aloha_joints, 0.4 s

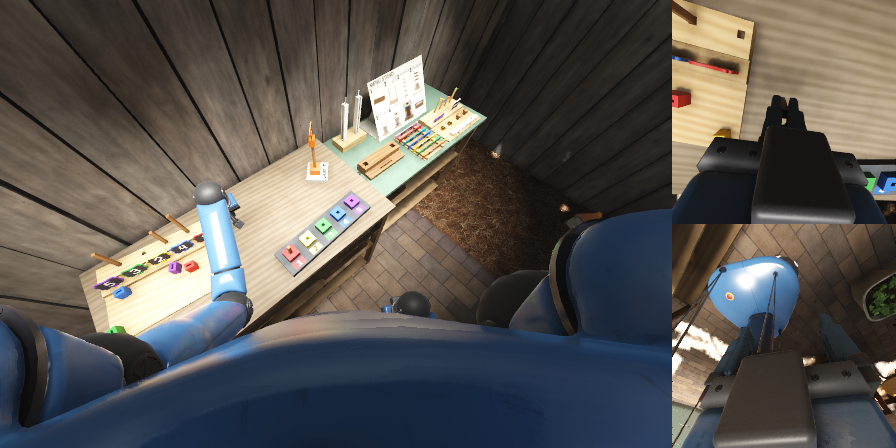R joints -9 -48 135 0 -86 9, 150 -205 856, 1 0 -100, 0 -100 0, 94. L joints 9 14 98 -7 -92 18, 574 323 934, 30 17 -94, 48 -87 0, 11. Torso joints 741. Base. Camera 94 -9 1648, 47 -7 -88, -14 -99 0
[0.162, 0.241, 1.703, -0.118, -1.608, 0.320, 0.12, -0.160, -0.840, 2.350, 0.000, -1.504, 0.161, 1.00, 0.741, 0.000, 0.000, 0.000]

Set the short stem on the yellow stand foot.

[-0.076, 0.157, 1.836, -0.209, -1.707, 0.574, 0.00, -0.158, -0.840, 2.350, 0.000, -1.504, 0.159, 1.00, 0.741, 0.000, 0.000, 0.000]
